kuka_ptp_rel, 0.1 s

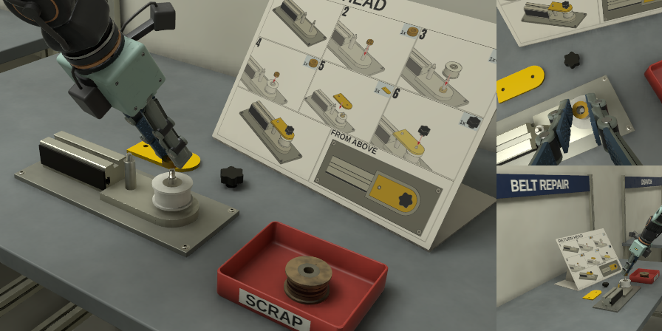R joints 98 -24 80 135 67 30 -60, 479 -49 110, 54 -5 -84, -11 -99 -1, 22. Torso joints 285. Camera -69 -547 504, 72 49 -49, 58 -81 5

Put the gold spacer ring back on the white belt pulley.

PTP_REL {A1 0.80, A2 0.47, A3 0.98, A4 0.03, A5 0.26, A6 -0.58, A7 -0.42}
GRIP(0.3)
